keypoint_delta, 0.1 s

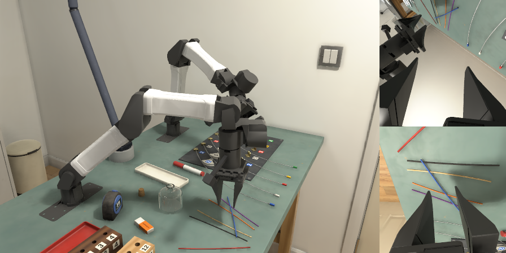R 98 491 688, 6 100 -2, -94 6 35, 38. L 148 416 940, 4 47 -88, 69 62 37, 75. Camera 568, 0 37 93, 100 0 0

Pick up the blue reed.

R510505502501499507505500490 L496501485501479481497476496
